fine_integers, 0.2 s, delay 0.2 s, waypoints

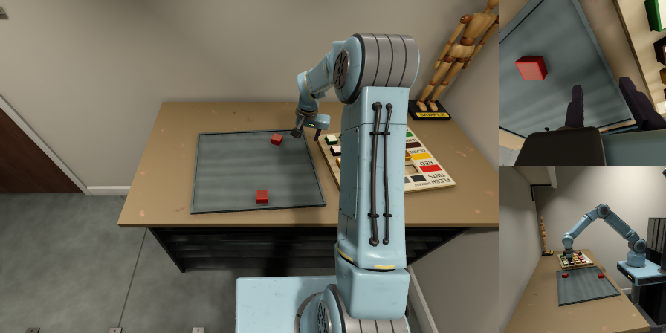R 625 -9 84, 0 0 -100, -28 -96 0, 46. Base. Camera 16 183 662, 63 -1 -78, -2 -100 0
62473,-930,8413,31105,-4391,13,4603,0,0,0

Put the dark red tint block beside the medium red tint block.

66747,7009,7687,30668,-6789,75,4602,-2,-53,0
